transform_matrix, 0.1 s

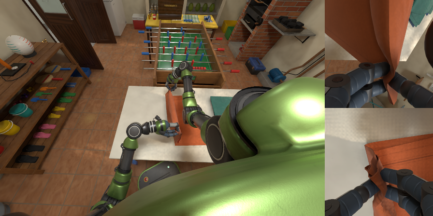R 652 -363 139, 4 9 -100, -46 -88 -9, 0, tips 0 -6 145, 12 10 146, -12 11 146. L 269 -187 238, -32 -68 -66, 4 -70 71, 0, tips 0 17 142, 12 4 144, -12 4 143. Base. Head -26 57. Camera 111 -17 839, 48 -24 -85, -43 -90 1
right matrix: 0.885 -0.464 0.041 0.652 -0.466 -0.881 0.086 -0.363 -0.004 -0.095 -0.995 0.139; gripper: 0.000; thumb: 0.000 -0.006 0.145; index: 0.012 0.010 0.146; middle: -0.012 0.011 0.146
left matrix: 0.947 0.039 -0.320 0.269 -0.202 -0.704 -0.681 -0.187 -0.252 0.709 -0.658 0.238; gripper: 0.000; thumb: 0.000 0.017 0.142; index: 0.012 0.004 0.144; middle: -0.012 0.004 0.143
base: 0.000 0.000 0.000
head: -0.450 1.000

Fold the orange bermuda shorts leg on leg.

right matrix: 0.884 -0.465 0.042 0.653 -0.467 -0.880 0.086 -0.364 -0.003 -0.095 -0.995 0.139; thumb: 0.000 0.024 0.124; index: 0.012 -0.013 0.134; middle: -0.012 -0.015 0.134
left matrix: 0.947 0.039 -0.320 0.269 -0.202 -0.703 -0.682 -0.189 -0.252 0.710 -0.657 0.239; thumb: 0.000 -0.006 0.131; index: 0.012 0.022 0.132; middle: -0.012 0.021 0.132
